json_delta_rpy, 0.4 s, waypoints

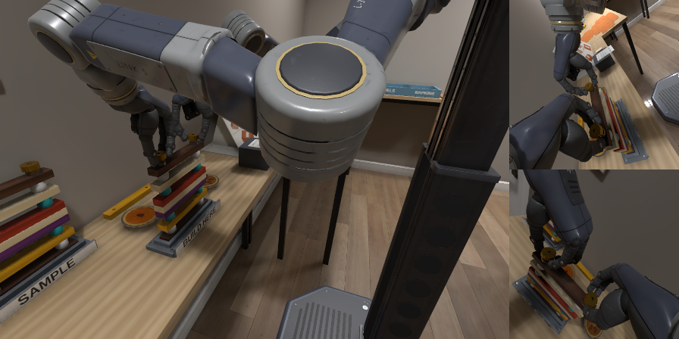R 460 195 214, 0 0 -100, 97 25 0, 23, tips 15 28 125, 24 66 126, 6 66 125, -10 42 56, -22 42 51. L 459 315 212, 0 0 -100, -19 98 0, 23, tips 14 -26 124, 24 -63 125, 6 -64 125, -10 -43 56, -22 -42 51. Base. Camera 131 685 412, 31 -84 -44, -94 -35 2

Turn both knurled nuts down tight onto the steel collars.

{"right": {"position": {"x": -0.6, "y": 0.0, "z": -0.4}, "rotation": {"roll": 0.1, "pitch": 0.0, "yaw": 48.0}, "grip": 0.33, "thumb": {"thumb_x": -0.5, "thumb_y": -4.0, "thumb_z": 0.0}, "index": {"index_x": 0.0, "index_y": 4.4, "index_z": 0.0}, "middle": {"middle_x": 0.0, "middle_y": 4.2, "middle_z": 0.0}, "ring": {"ring_x": 0.0, "ring_y": -1.6, "ring_z": 6.2}, "little": {"little_x": 0.5, "little_y": -2.3, "little_z": 4.6}}, "left": {"position": {"x": -0.1, "y": -0.2, "z": 0.3}, "rotation": {"roll": 0.2, "pitch": 0.1, "yaw": 46.8}, "grip": 0.34, "thumb": {"thumb_x": 0.4, "thumb_y": 2.4, "thumb_z": 0.0}, "index": {"index_x": 0.0, "index_y": -6.5, "index_z": 0.0}, "middle": {"middle_x": 0.0, "middle_y": -5.6, "middle_z": 0.0}, "ring": {"ring_x": 0.1, "ring_y": 2.2, "ring_z": 5.4}, "little": {"little_x": 0.4, "little_y": 1.7, "little_z": 4.7}}, "base": {"forward": -0.1, "left": -0.1, "turn_left": 0.0}}
